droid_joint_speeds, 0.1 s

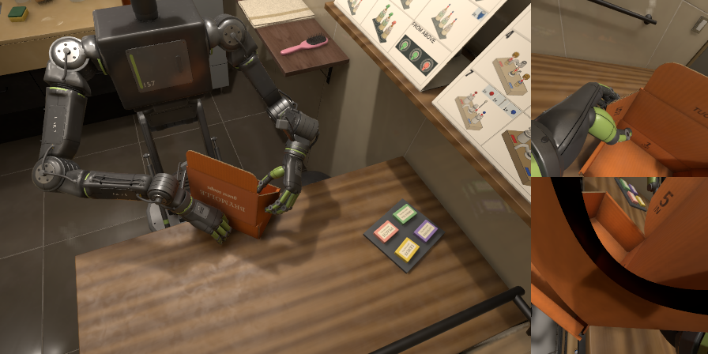R joints 56 25 -71 95 55 -58 7, 478 12 835, 0 0 -100, 54 84 0, 55, tips 15 11 124, 21 80 126, 4 84 125, -13 83 122, -28 85 109. L joints 21 27 -2 109 60 -72 41, 517 163 976, 5 -79 -61, -100 -7 0, 51, tips 15 -14 124, 21 -80 126, 4 -80 125, -13 -80 122, -27 -82 109. Torso joints 419. Base. Camera 963 -26 1734, -55 23 -81, 35 93 3

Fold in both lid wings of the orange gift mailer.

[0.00, 0.00, 0.00, 0.00, 0.00, 0.00, 0.00, 0.36, 0.000, 0.000, 0.000, 0.000, 0.000, 0.000, -0.010, -0.007, 0.002, 0.000, 0.000, 0.000, 0.000, 0.000, 0.000, -0.13, -0.09, 0.07, 0.02, -0.12, 0.24, -0.01, 0.49, -0.001, -0.027, 0.000, 0.000, 0.018, 0.000, 0.000, 0.000, 0.000, 0.000, 0.028, 0.000, -0.009, 0.039, 0.000, 0.000, 0.000, 0.000, 0.00]
